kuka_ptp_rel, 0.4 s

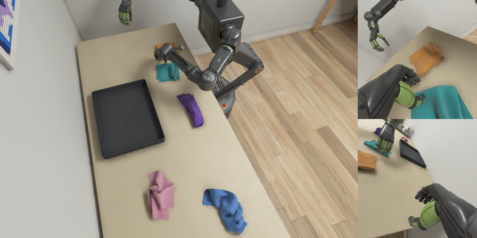R joints 102 62 -100 74 133 -64 -57, 547 -327 890, 8 16 -98, 50 85 17, 50, tips 15 14 124, 21 79 125, 4 79 125, -13 80 122, -27 82 109. L joints 79 44 -78 109 102 -61 -29, 411 56 817, 0 -5 -100, -1 100 -5, 34, tips 15 -22 124, 21 -71 125, 4 -72 125, -13 -72 122, -27 -73 109. Torso joints 259. Base. Camera 675 1098 1835, -18 -49 -85, -94 33 0

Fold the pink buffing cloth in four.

L: PTP_REL {A1 2.95, A2 0.53, A3 1.48, A4 0.17, A5 2.08, A6 -3.88, A7 1.25}
L: GRIP(42.7)
L: SET_thumb({thumb_x -0.1, thumb_y 4.1, thumb_z 0.0})
L: SET_index({index_x 0.0, index_y -3.1, index_z 0.0})
L: SET_middle({middle_x 0.0, middle_y -3.2, middle_z 0.0})
L: SET_ring({ring_x 0.0, ring_y -4.2, ring_z 0.0})
L: SET_little({little_x 0.0, little_y -4.2, little_z 0.0})
